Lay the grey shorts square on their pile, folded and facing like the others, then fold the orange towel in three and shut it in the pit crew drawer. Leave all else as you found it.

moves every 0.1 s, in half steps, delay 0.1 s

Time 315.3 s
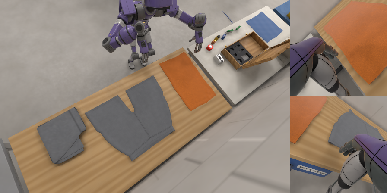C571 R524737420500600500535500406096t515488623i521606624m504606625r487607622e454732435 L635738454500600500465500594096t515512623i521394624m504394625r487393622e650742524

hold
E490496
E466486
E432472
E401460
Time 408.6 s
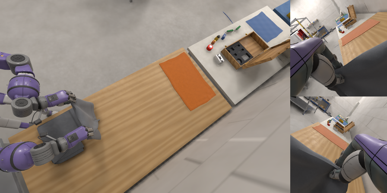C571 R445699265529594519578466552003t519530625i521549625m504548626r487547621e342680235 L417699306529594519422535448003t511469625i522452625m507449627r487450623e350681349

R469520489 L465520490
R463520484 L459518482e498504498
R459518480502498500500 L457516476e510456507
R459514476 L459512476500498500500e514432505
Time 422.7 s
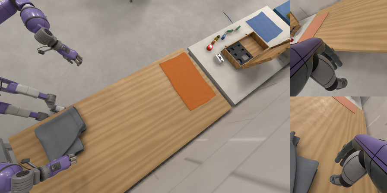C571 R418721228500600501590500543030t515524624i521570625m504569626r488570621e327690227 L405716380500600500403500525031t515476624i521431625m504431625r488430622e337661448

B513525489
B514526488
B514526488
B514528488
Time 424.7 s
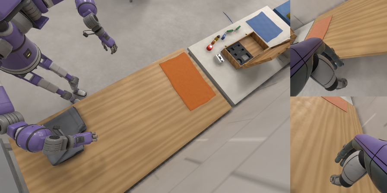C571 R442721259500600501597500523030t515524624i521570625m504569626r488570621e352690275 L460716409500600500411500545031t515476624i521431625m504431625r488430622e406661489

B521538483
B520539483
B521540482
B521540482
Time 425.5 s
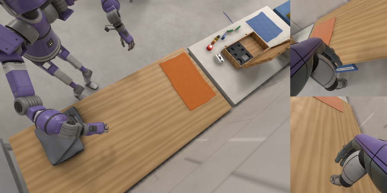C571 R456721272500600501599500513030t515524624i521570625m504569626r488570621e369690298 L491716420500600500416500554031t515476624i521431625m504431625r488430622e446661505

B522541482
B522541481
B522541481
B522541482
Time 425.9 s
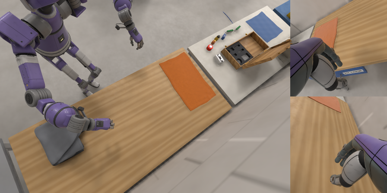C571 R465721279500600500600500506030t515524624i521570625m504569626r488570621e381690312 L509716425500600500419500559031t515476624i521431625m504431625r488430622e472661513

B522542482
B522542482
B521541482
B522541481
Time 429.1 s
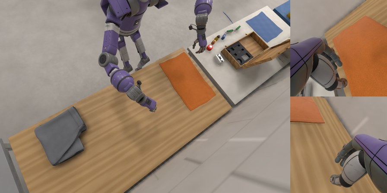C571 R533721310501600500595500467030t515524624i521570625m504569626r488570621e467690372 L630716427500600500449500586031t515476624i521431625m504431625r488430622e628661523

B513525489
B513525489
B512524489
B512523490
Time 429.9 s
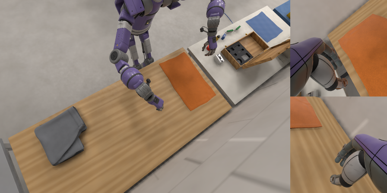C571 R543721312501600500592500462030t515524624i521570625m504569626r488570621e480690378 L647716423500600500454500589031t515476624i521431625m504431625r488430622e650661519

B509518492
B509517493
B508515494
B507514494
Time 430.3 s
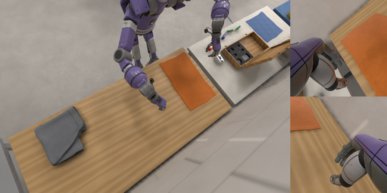C571 R548721313501600500591500459030t515524624i521570625m504569626r488570621e488690380 L655716421500600500456500590031t515476624i521431625m504431625r488430622e661661517

B507513494
B506512494
B506511495
B505510496
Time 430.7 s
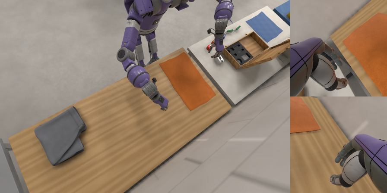C571 R551721313500600500591500458030t515524624i521570625m504569626r488570621e491690381 L659716420500600500457500590031t515476624i521431625m504431625r488430622e666661516

B504508496
B504507497
B503506497
B503505498
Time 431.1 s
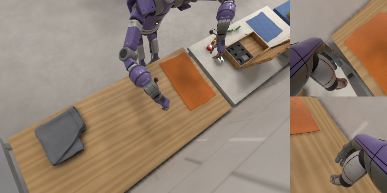C571 R553721313500600500590500457030t515524624i521570625m504569626r488570621e494690382 L663716419500600500458500591031t515476624i521431625m504431625r488430622e670661515

B502504498
hold
B500501500
hold
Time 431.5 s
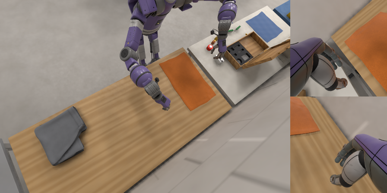C571 R554721313500600500590500456030t515524624i521570625m504569626r488570621e495690383 L664716418500600500459500591031t515476624i521431625m504431625r488430622e672661514

hold
hold
R500498500 L500498500
hold
Re498508496 L500498500e502508501
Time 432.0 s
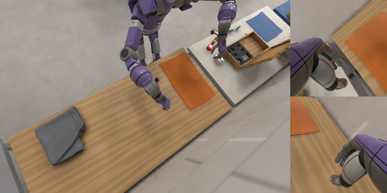C571 R554721313501600500590500457030t515524624i521570625m504569626r488570621e495690383 L664715418500600500459500591031t515476624i521431625m504431625r488430622e672661514

R500498500e497514493 Le502516501
Re497518493 Le502520501
Re498516492 L500494500e502520501
Re498522492 Le503526499
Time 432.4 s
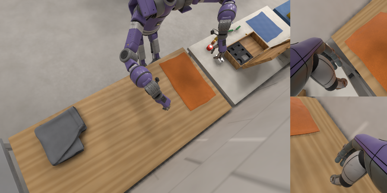C571 R554721313500600500590500456030t515524624i521570625m504569626r488570621e495693381 L664715418500600500459500591031t515476624i521431625m504431625r488430622e673665514

Re499524490 Le503528499
Re502524489 Le503530499
Re502524489 Le504532498
Re502526489 Le502532497
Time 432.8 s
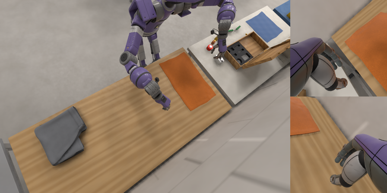C571 R554720313501600500590500457030t515524624i521570625m504569626r488570621e495699379 L664715418500600500459500591031t515476624i521431625m504431625r488430622e674672514

Re505528489 Le503532495
Re505526489 Le503532495
Re505524489 Le503532495
Re506524490 Le502534492
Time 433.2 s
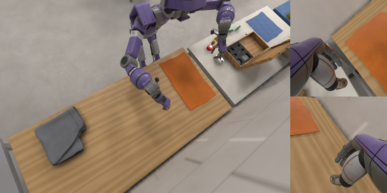C571 R554720313501600500590500456030t515524624i521570625m504569626r488570621e495703377 L664715418500600500459500591031t515476624i521431625m504431625r488430622e674677513

R500500500e506524490 Le502532492
Re508522491 Le502530492
Re508520491 L500502500e502528492
Re508518491 Le502524492
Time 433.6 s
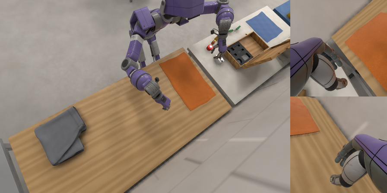C571 R554720313501600500590500456030t515524624i521570625m504569626r488570621e497708375 L664715418500600500459500591031t515476624i521431625m504431625r488430622e675684512

R500502500e508520491 Le502524492
Re507518492 Le502522492
Re506514494 Le502520492
R500502500e504510493 Le501516494
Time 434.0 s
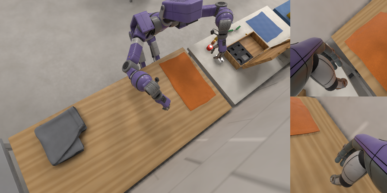C571 R554720313501600500590500456030t515524624i521570625m504569626r488570621e499713373 L664715418500600500459500591031t515476624i521431625m504431625r488430622e675690510

Re503510495
L501502498
Re504504498 L501502498e502506497
hold
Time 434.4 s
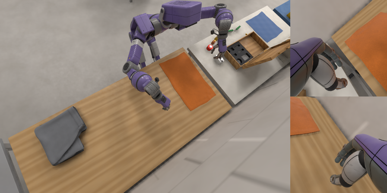C571 R554720313501600500590499456030t515524624i521570625m504569626r488570621e499714372 L664715418500600500459500591031t515476624i521431625m504431625r488430622e675692509

hold
hold
R522504502500504500500t500497500i500502500m500503499r500503500 L503506480t500503500i500497500m500497500r500497500
R545508504500508500500 L508512460500498500500
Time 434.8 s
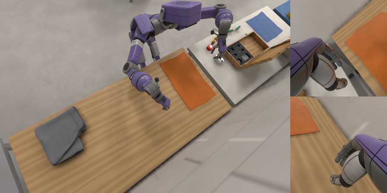C571 R554721313501600500590500456030t515524624i521570625m504569626r488570621e499714372 L664716418500600500459500591031t515476624i521431625m504431625r488430622e675692509

R558512505500512500500m500503500 L511516448500496500500
R561514504500514500500i500501500 L512518442500496500500
R565514505500514500500 L513520440500496500500
R570518505500514500500 L514524438
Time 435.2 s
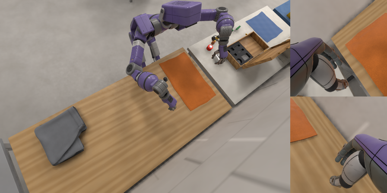C571 R569723315500600500585500447036t515521624i521572625m504573625r488573621e507716371 L667719405500600501456499590036t515479624i521428625m504428625r488427622e676692497

R576520506500516500500 L516528432498496499500e496498449
R579524506500518500500 L516530428498496499500
R580526504498518499500 L516530428498496499500
R578528503500518500500 L516534428498494499500
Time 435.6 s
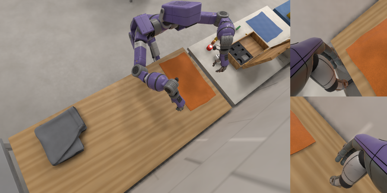C571 R585728316500600500577500437036t515521624i521572625m504573625r488573621e518718371 L670726390500600500454500589037t515479624i521428625m504428625r488427622e675692484

R581530505500518500500 L517538426498494499500
R581532505499518502500 L517538426498496499500
R578532503497518501500 L517538430498496499500e480510436
R576532502498518499500e558496509 L517540430500496500500e476510439
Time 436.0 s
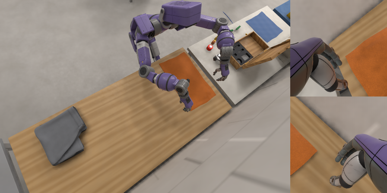C571 R603735317499600500568501427036t515521624i521572625m504573625r488573621e531719372 L674734374500600501451499587037t515479624i521428625m504428625r488427622e671695470

R573536503498514499500 L517538433498496499500e474514442
R572538502498512499500 L516540435
R567540501500512500500 L515542441498498499500
R563538501500512500500 L514542443
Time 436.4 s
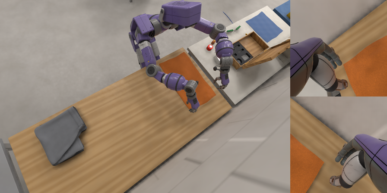C571 R616742317500600500561500421036t515521624i521572625m504573625r488573621e541718374 L677741362500600501449499586037t515479624i521428625m504428625r488427622e667697460

R556540501498512499500 L514540450498498499500
R551538501498510499500 L514538454
R548536499500508500500 L512536458
R540530499500506500500 L510532464
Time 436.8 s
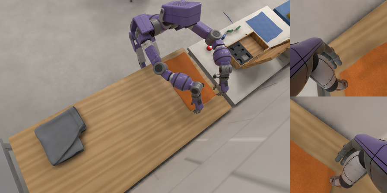C571 R630751317500600501554501416036t515521624i521572625m504573625r488573621e557715381 L680751350500600500448499586037t515479624i521428625m504428625r488427622e657704445

R522518499498504499500 L505520480
hold
R500500500
hold
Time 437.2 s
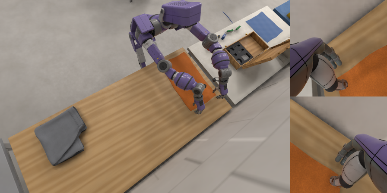C571 R632753317500600500552500415036t515521624i521572625m504573625r488573621e561714383 L681753347500600500448500586037t515479624i521428625m504428625r488427622e653705442

R500502500
R499506502 L500506500500498500500
R496512502 L497512501
R495518504500502500500 L495518501
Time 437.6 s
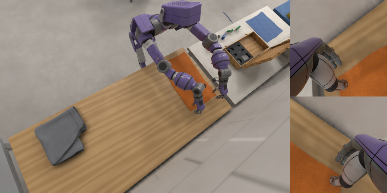C571 R632754317500600500552500415036t515521624i521572625m504573625r488573621e560715383 L681754348500600500448500585037t515479624i521428625m504428625r488427622e654705442

R494522506 L495520501
R494522506 L496520502498498499500
R495520504500502500500 L496520502
R497518505 L496518502
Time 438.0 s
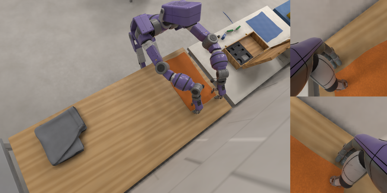C571 R631759318500600500551500414036t515521624i521572625m504573625r488573621e558719382 L680758348501600499447501585037t515479624i521428625m504428625r488427622e654707443

R496514502 L497516501
R497510501 L499510502
R497510501500500500500
L500510500
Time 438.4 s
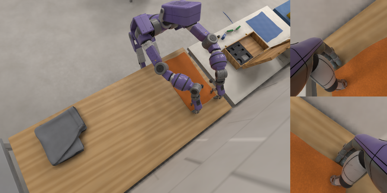C571 R631760319501600499551499414034t515523624i521572625m504573625r488573621e557721382 L679760348501600499447501585035t515478624i521428625m504428625r488427622e655709443

Rt500497501
R501508498t500500501i500498500m500497500r500498500 Lt500498500i500503500m500503500r500503500
R501508498502500501500t500502501i500496500m500495500r500496500 L501508498503498502500t501496500i500505500m500505500r500505500
R499508497505500503500t500503500m500495500r500496500 L501506498507498504500i500505500r500505500
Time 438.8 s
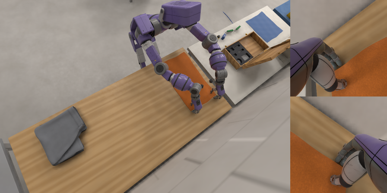C571 R631760319500600500551500414031t515524624i521570625m504570625r488571621e557721382 L679760348500600500446500584032t514477624i521430625m504430625r488430622e654709443

R499508497t500504500i500496500m500495500r500496500 Li500505500m500505500r500505500
Rt500505500i500496500m500495500r500496500 Lt501496500i500505500m500505500r500505500
Ri500496500m500495500r500496500 Li500505500m500505500r500505500
Rt500505500i500496500m500495500r500496500 Lt500496500i500505500m500505500r500505500
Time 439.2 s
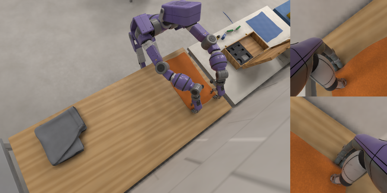C571 R631760319499600502551502414024t515526625i521566625m504565625r488567621e558720383 L679760348498600502446497584025t515475624i521435625m504435625r488435622e653708441

Rt500506500i500496501m500495500r500496500 Lt500495500i500505500m500505500r500505500
Rt500507499i500496500m500495500r500496500 Li500506500m500505500r500505500
Rt500507499i500495500m500495500r500496500 Lt501494500i500506500m500505500r500505500
Rt500507500i500494500m500495500r500496500 Lt501494500i500506500m500505500r500505500
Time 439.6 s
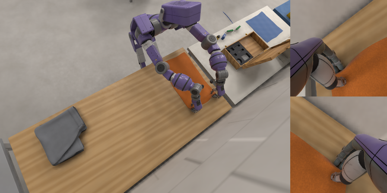C571 R631760319499600502551502414015t515530625i521561626m504559626r488562621e558720383 L679760348499600502446497584016t514473625i521442626m504441625r488441622e653708441

Rt500506500i500495500m500494500r500496500 Lt501494500i500506500m500505500r500505500
Rt500502500i500494500m500494500r500496500 Lt501493500i500506500m500505500r500505500
Rt500501499i500494500m500494500r500495500 Lt500493500i500507499m500505500r500506500
Ri500494499m500494499r500495500 Lt500492499i500506498m500505500r500506500
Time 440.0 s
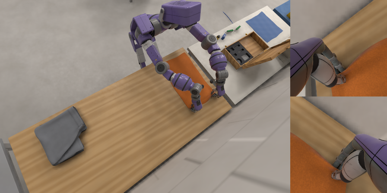C571 R631760319499600502551502414005t515532625i521554626m504551626r488556621e558720383 L679760348499600502446497584005t515468625i521449626m504448626r488448622e653708441

Ri500493498m500495499r500495500 Lt500496499m500505500
Rt500507499i499497499m500499499r500493500 L503508499t501490497i499505498m500502499
Rt501512497i499496498m500498498 Lt501486496i499507497m500502498
Rt501515496i499495498m500497498 Lt502483495i499509497m500502498
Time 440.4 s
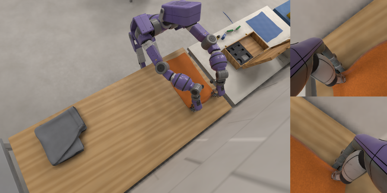C571 R631760319499600502551502414002t515533625i521551625m504550626r488549622e558720383 L679760348498600502446497584002t514467625i521450625m504450626r488452622e653708441

Rt501514496i500494498
hold
hold
R500496500t501516495i499492497m501495498 L501496503500504500500t502482494i499509496m501503498
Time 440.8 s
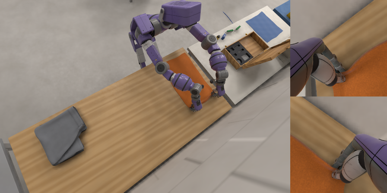C571 R631760319499600502551502414001t515534625i522551626m503549625r488547622e558720383 L679760348499600502446498584001t515467625i522451625m504450625r488453622e653708441

R498482503499498502500t502522492i498489495m501494497 L499484506498506499500t503476492i498513495m501505497e516484512
R496472507t502522492i498488495 L496472507498504499500t502475491
R493466512498500499500m501493497 L493464512t502476491
R490466513 L492466514i498514494
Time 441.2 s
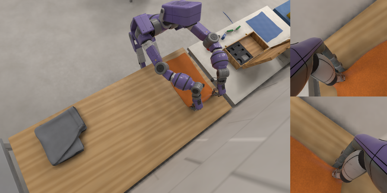C571 R630756320499600501552502414000t515536624i521551626m504549625r488547622e556719382 L679756349499600501449499586000t515465625i521450626m504450625r488453622e655706444

R489464514498500499500i499487495 L491466515498500499500m500506497
R489464519t502522492 L489464519
R486464522498500499500 L488462523498500499500t502476491
R484464526498500499500m500493496 L484462526497500498500
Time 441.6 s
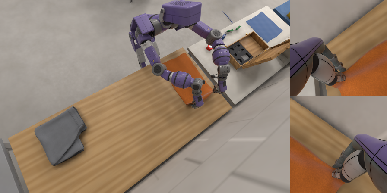C571 R627747324500600499551499414000t515535625i521550625m504549626r488547621e551721379 L676747354500600500448500586000t515465625i523450626m504451625r488453622e661701450

R482462529497500498500e469502486 L482462529
R478462536497500498500t502523491i499487494 L480462537497500498500
R478464540497498498500m501493496 L478464540497500498500e525480543
R476472544497498498500 L475472545497500498500e525480548
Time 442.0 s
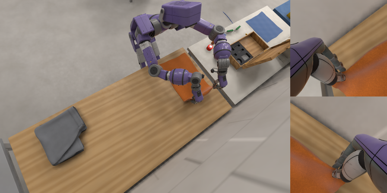C571 R623740331502600497551496414000t515535625i520550626m503549626r488547621e545722377 L672740360502600497448504586000t516465625i523450626m504450625r488453622e665698456

R474482547497500498500 L472480546497500498500e523488547
R471488548497500498500 L473486549497500498500e521494546
R470490550497500498500 L472492551497502498500e520496547
R471490552497500498500 L471492552496500500500e519492546
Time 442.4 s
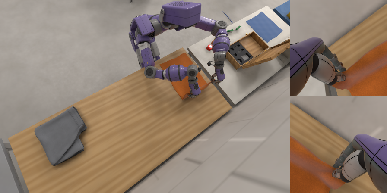C571 R617736342504600492551491415000t514536624i520551626m503549626r488547621e536727375 L666735372505600493449509586000t516465625i523450626m504450625r488453622e671695469

R472498551497500498500 L472500551497500498500
R471508548495500497500 L471508548495500497500
R474514543495500497500 L474512543495500497500
R483514527 L484512526
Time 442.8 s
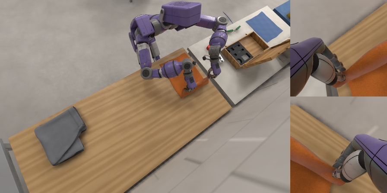C571 R611737352507599488551486415000t514536624i520551626m503549626r488547621e530732375 L660736382507599488449513585000t516465625i523450626m504450625r488453622e674696478

L495506509
L500502500
hold
hold
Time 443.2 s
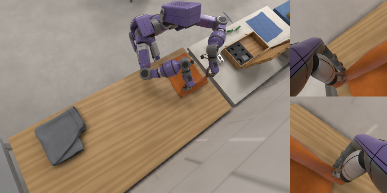C571 R610737353507599488551487415000t514536624i520551626m503549626r488547621e530733375 L659737383507599489449513585000t516465625i523450626m504450625r488453622e674696479

hold
hold
hold
hold
Re493486496
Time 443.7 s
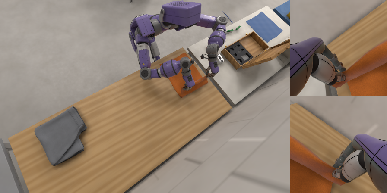C571 R610737353507599489551487415000t514536624i520551626m503549626r488547621e530733375 L659737383507599489449513585000t516465625i523450626m504450625r488453622e674696479

Re480464488
R500498500e472448481
Re472442481
R500500500e474442484
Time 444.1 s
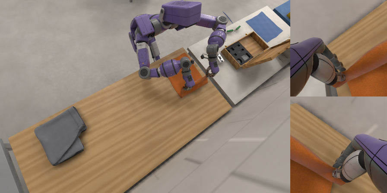C571 R610737354507599488551487415000t514536624i520551626m503549626r488547621e525723372 L659737383507599489449513585000t516465625i523450626m504450625r488453622e674696479

Re475440487
Re480440490
Re487456494
hold
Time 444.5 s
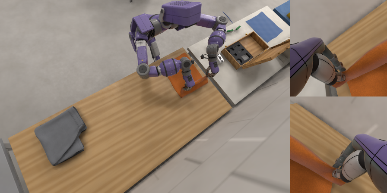C571 R610737353507599488551486415000t514536624i520551626m503549626r488547621e521711370 L659737383507599489449513585000t516465625i523450626m504450625r488453622e674696479

hold
hold
hold
R490516517498500499500 L490516517497500498500
R480534532495500497500 L482534533495500497500
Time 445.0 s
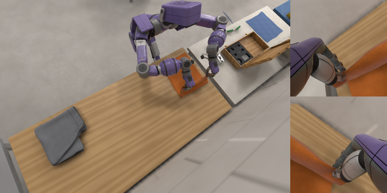C571 R610737354507599488551486415000t514536624i520551626m503549626r488547621e520712370 L659737383507599488449514585000t516465625i523450626m504450625r488453622e674696480

R477538538495500497500 L479538539495500497500
R477536538497500498500 L479538539497500498500
R481534535497500498500 L481536535497500498500
R483532532497500498500 L481532531m501506497
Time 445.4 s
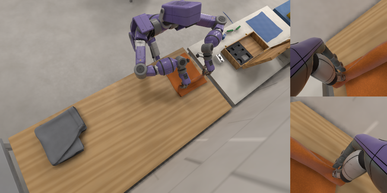C571 R606744361509599485551483416000t514536624i520551626m503549626r488547621e516716370 L655744390509598485449518584000t516464625i523450626m504450625r488453622e676700484

R483532527e489510503 L483530527498500499500
R484530526498500499500 L486528527498500499500
R487526525 L487528525
R489524522 L489526522498500499500
